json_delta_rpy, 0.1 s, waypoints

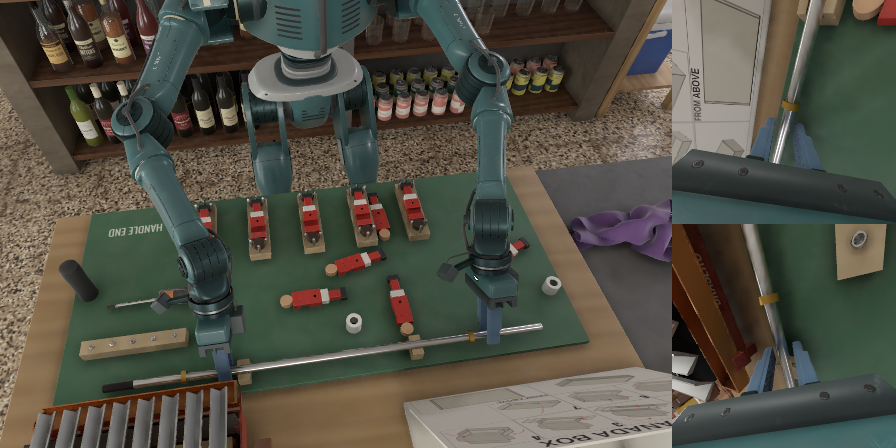R 700 -300 858, 47 -4 -88, -88 8 -48, 26. L 745 159 860, 56 -6 -82, -82 9 -57, 26. Base. Camera 1049 -197 1655, -60 15 -79, 24 97 0

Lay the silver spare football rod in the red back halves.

{"right": {"position": {"x": -0.2, "y": 0.2, "z": 0.0}, "rotation": {"roll": 0.0, "pitch": -0.1, "yaw": 0.0}}, "left": {"position": {"x": 0.8, "y": -0.2, "z": -0.7}, "rotation": {"roll": 0.3, "pitch": 0.0, "yaw": -0.5}}, "base": {"forward": 0.1, "left": -0.6, "turn_left": 0.0}}
